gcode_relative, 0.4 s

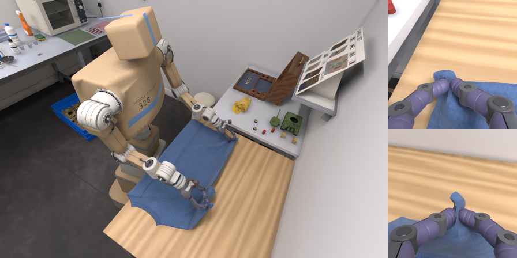R 507 -307 938, 85 -3 -53, -4 -100 0, 0, tips 0 -3 145, 0 13 146. L 565 177 854, 82 0 -57, 0 -100 0, 0, tips 0 5 147, 0 -11 147. Base. Camera 473 -662 1795, -13 65 -75, 94 31 10

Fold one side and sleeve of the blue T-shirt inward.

T1 G91 G1 X0.8 Y-1.5 Z-0.9
T2 G91 G1 X0.7 Y-1.4 Z-0.2
M100 (base) -2.4 3.6 -0.4
